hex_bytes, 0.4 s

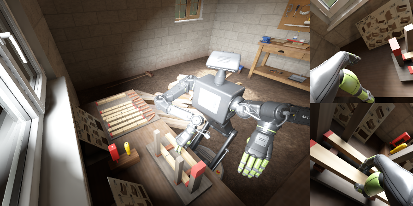R 150 781 550, -1 100 1, -86 0 -52, 30, tips 14 26 124, 23 70 125, 5 70 125, -10 43 56, -22 41 51. L 348 535 327, 0 100 0, 63 0 78, 96, tips 15 12 123, 21 -106 124, 4 -106 125, -13 -107 122, -28 -104 102. Base. Camera 896, -2 59 81, 100 3 0

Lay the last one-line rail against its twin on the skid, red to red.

84E901901800800800D908008008008008008008008008008008008008008008007FF7FB803800800800000800800800800800800800800800800800800800800800800800800
